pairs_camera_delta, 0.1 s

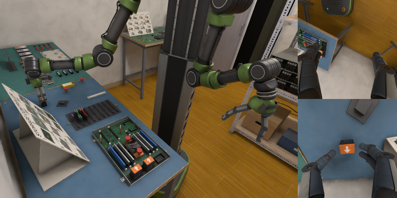R -635 -12 1070, -7 82 57, 63 48 -61, 57, tips 0 -38 146, 12 37 147, -12 37 147. L 369 112 721, -38 78 50, 79 56 -26, 126, tips 0 75 145, 12 -74 147, -12 -74 146. Base. Camera 702, 7 -82 -57

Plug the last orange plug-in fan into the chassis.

R: position x=-1 y=+16 z=+12 grip=-9 thumb thumb_x=+0 thumb_y=+5 thumb_z=+0 index index_x=+0 index_y=-5 index_z=+0 middle middle_x=+0 middle_y=-5 middle_z=+0 | L: position x=+0 y=+0 z=+0 thumb thumb_x=+0 thumb_y=-1 thumb_z=+0 index index_x=+0 index_y=+0 index_z=+0 middle middle_x=+0 middle_y=+0 middle_z=+0 | base forward=+0 left=+0 turn_left=+0.0
